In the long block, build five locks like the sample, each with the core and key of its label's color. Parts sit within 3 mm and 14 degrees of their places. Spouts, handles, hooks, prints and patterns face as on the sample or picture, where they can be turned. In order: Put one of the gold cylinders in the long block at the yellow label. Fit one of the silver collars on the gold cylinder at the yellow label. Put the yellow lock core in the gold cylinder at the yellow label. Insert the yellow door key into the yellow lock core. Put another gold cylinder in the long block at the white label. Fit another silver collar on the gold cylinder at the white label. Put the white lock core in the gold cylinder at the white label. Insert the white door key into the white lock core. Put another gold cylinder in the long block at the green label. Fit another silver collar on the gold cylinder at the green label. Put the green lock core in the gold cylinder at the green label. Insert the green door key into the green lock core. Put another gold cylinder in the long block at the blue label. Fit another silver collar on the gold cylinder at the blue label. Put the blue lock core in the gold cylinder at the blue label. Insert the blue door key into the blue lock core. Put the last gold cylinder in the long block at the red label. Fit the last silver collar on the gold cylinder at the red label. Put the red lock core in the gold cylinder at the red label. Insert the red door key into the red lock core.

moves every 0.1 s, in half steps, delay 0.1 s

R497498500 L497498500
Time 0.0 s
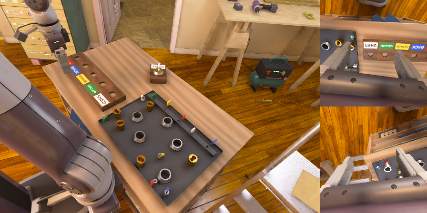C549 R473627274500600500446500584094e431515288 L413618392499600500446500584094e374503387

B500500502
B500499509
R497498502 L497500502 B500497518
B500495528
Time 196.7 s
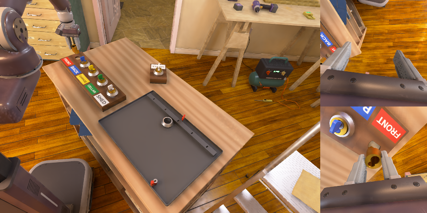C549 R387665491500600500400500503035e391563438 L328618424500600499401500489094e316504385

hold
hold
R499510498
R499522498
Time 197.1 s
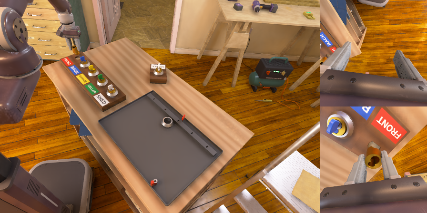C549 R387667491500600500400500503034e391564438 L328618424500600499401500489094e316504385

R498530497
R499526498502502499500
R499524496
R499518496
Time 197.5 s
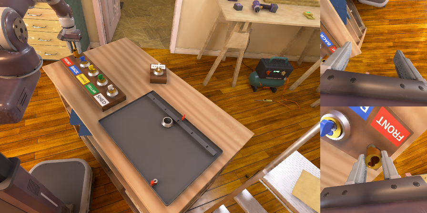C549 R386673491500600500400500504034e390570438 L328618424500600499401500489094e316504385

R499516496
R499512498
R499506498
hold
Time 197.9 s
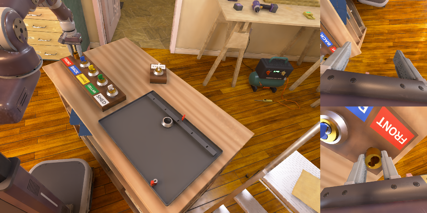C549 R386677491500600500400500504035e390574438 L328618424500600499401500489094e316504385

hold
R499496498
hold
hold
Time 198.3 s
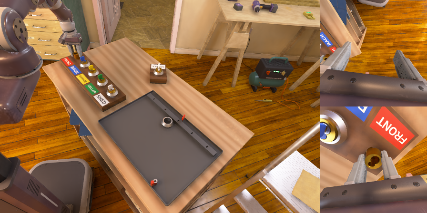C549 R386677491500600500400500504035e390574438 L328618424500600499401500489094e316504385

hold
R500498497500500500511
hold
hold
hold
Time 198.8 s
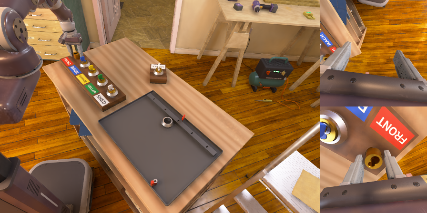C549 R386677491500600500400500504046e390574438 L328618424500600499401500489094e316504385

R499492498
R499480498
R503462495
R515438486500502500500
R531428471500504500503
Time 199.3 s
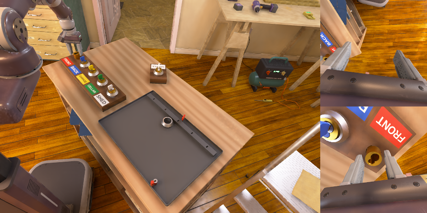C549 R386673491500600500400500504046e390570438 L328618424500600499401500489094e316504385

R556438451500508500500
R575458434500512500500
R585476426498514501500
R588488424497514500503
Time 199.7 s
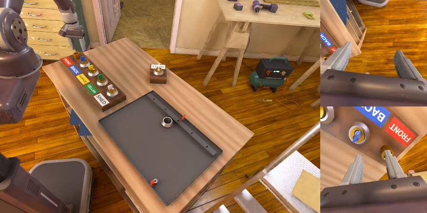C549 R397661482500600501400500509049e397552435 L328618424500600499401500489094e316504385

R588496424499514498500
R588498424499512498500
R586498422499514498500
R586498422499514498503
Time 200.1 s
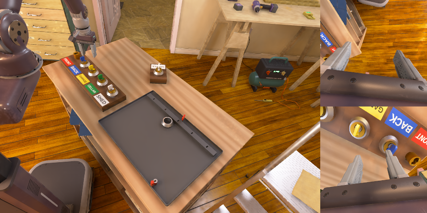C549 R415660467500600501402500518052e409544429 L328618424500600499401500489094e316504385

R588500424500514500500
R588500424498514501500
R586500425497512500500
R586498422499512498503
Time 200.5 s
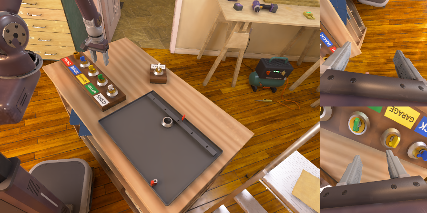C549 R433660452499600501404499528055e422540423 L328618424500600499401500489094e315504385

R586500422499514498500
R585498423499514498500
R586498425499514498500
R586500422499514498504
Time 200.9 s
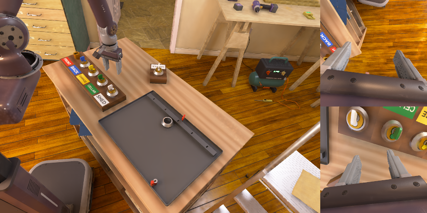C549 R451660436499600501407499537058e435538414 L329618424500600499401500489094e315504386

R586500422499514498500
R588498424499512498500
R588498424499512498500
R585498423499514498503
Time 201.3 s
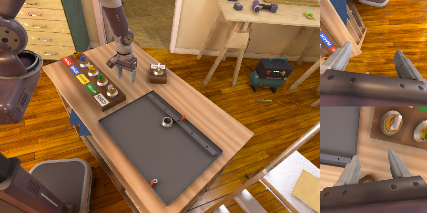C549 R470660421499600501411499546062e448539403 L329618424500600499401500489094e315504386

R585500423499514498500
R588498424499514498500
R588498424499514498500
R586500425499514498503
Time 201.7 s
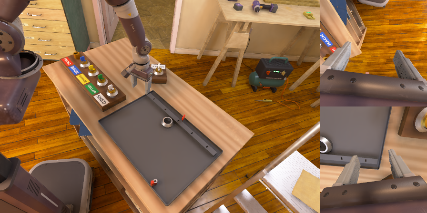C549 R488660406499600501416499554065e458541391 L329618424500600499401500489094e315504386

R585502423499512498500
R582504426499512498500
R578512431499512498500
R570526437499512498500
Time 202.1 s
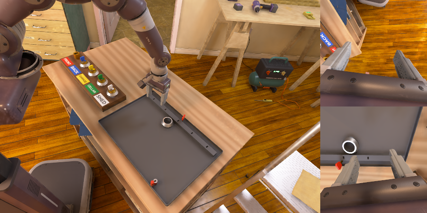C549 R505661391499600501421499562068e466547380 L329618424500600499401500489094e315504386

R556544448499510498500
R539552465499506498503
R521546481
R508532491
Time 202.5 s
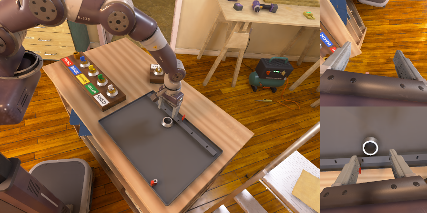C549 R518669380498600500426499567070e472560373 L329618424500600499401500489094e315504386

R500516497
R499504498500500497500
hold
hold
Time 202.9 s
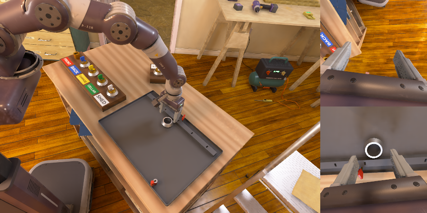C549 R519673380499600500426499567071e473564373 L328618424500600499401500489094e315504386

hold
hold
R497506500
R497518500
R497532500
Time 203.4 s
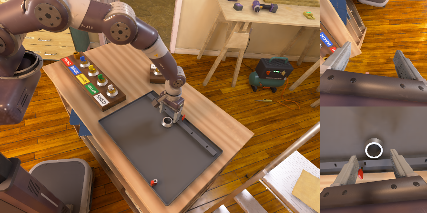C549 R519674379500600500426500567071e473564373 L329618424500600499401500489094e315504386

R497542500
R500542500
R500538500
R497530500
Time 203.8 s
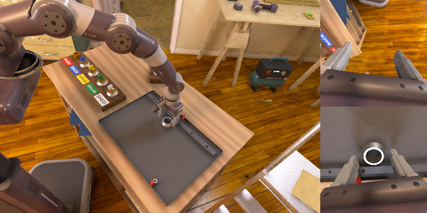C549 R519682380499600500426499567071e473573373 L329618424500600499401500489094e315504386

R496522498
R499510498
hold
hold
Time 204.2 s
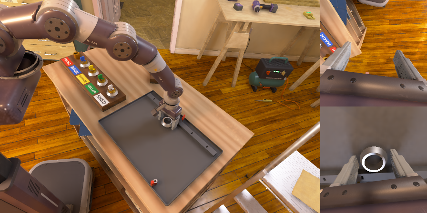C549 R519687380499600500426499567071e473578373 L329618424500600499401500489094e315504386

R497498500499500498475
hold
hold
hold
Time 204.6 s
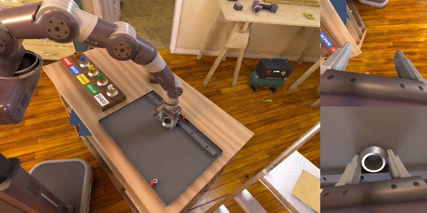C549 R519687380500600500426500567057e473578373 L329618424500600499401500489094e315504386

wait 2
R499482498
R497464500
R495432504
R487408510
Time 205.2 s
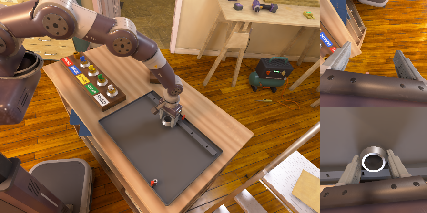C549 R519683380500600500426501567057e473574373 L329618424500600499401500489094e315504386

R470398523501498502500
R451406538501494502500
R433430555500492503500
R422450566500492503500
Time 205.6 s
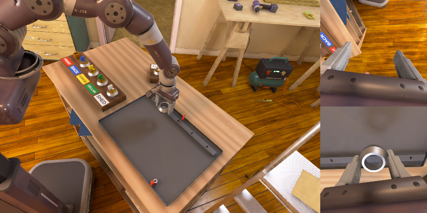C549 R512664385501600500424501565057e470554376 L328618424500600499401500489094e315504386

R411472572500490503500
R410486573501490502500
R408496574501490502500
R409498576501490502500
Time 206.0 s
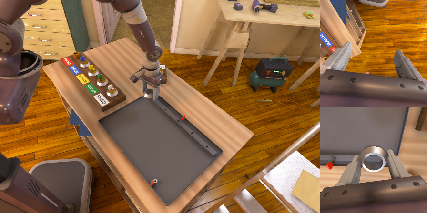C549 R494659400500600500420500560057e461542386 L329618424500600499401500489094e315504386

R409498576500490500500
R411496575500490500500
R408496574501488502500
R408496574501488502500
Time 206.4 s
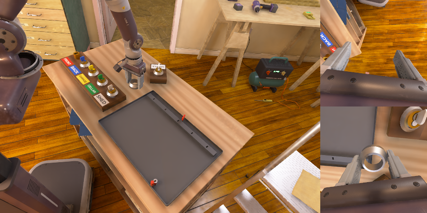C549 R476659416501600499416501554057e452539398 L329618424500600499401500489094e315504386

R408498574501490502500
R408498574501490502500
R408498574501490502500
R408498574501490502500
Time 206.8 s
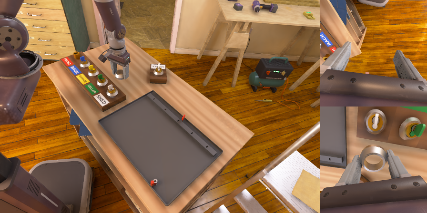C549 R457659432501600499412501547057e440538410 L329618424500600499401500489094e315504386

R408496574501490502500
R408496574501490502500
R410498573503490500500
R410498573503490500500
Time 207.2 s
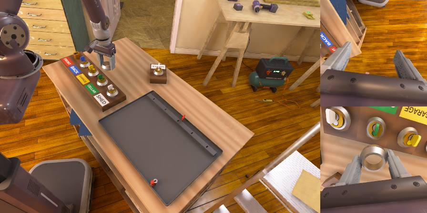C549 R439659447501600499409501541057e427539419 L328618424500600499401500489094e316504386

R408496574501490502500
R408496574501490502500
R408498574501490502500
R408498574501488502500
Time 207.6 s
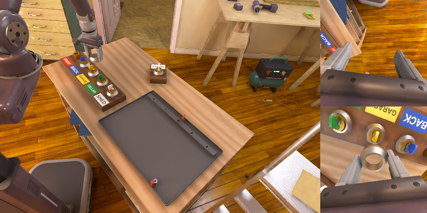C549 R420659463501600499406501534057e413542427 L328618424500600499401500489094e316504385

R408496574501488502500
R408498574501490502500
R411502572501492502500
R418508567503492500500
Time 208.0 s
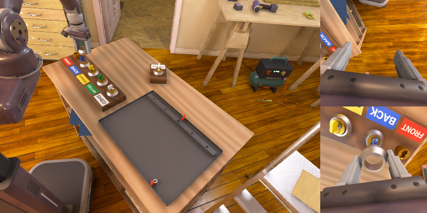C549 R402659478500600499404500527057e401548433 L328618424500600499401500489094e316504385

R426522558503492500500
R439534548501492502500
R461538531
R481534515
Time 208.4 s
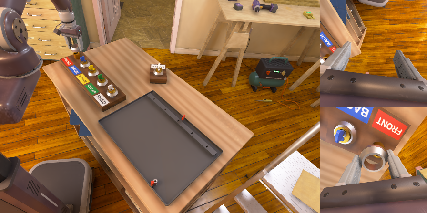C549 R388665490500600499402500522057e392560437 L328618424500600499401500489094e316504385

R492520503
hold
hold
hold
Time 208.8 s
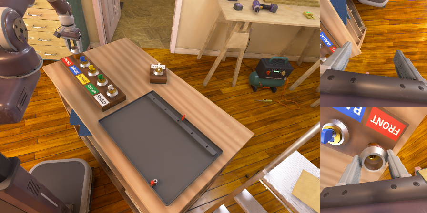C549 R387669491500600500402500522057e391567438 L328618424500600499401500489094e316504385

hold
R499502498
R499506498
R498506497
R498506497
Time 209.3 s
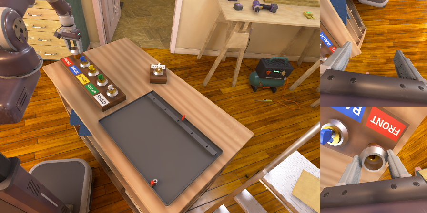C549 R386670491500600500402500522057e391568438 L328618424500600499401500489094e316504385

R499508496
R500508497
R500508497
R499506498
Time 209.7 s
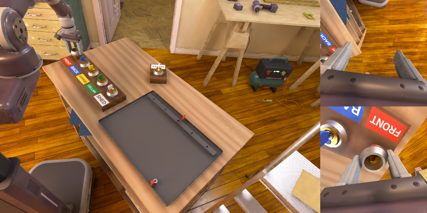C549 R386672491500600500402500522057e391570438 L328618424500600499401500489094e316504385

R499506498
R500508497
R500508497
R499508498
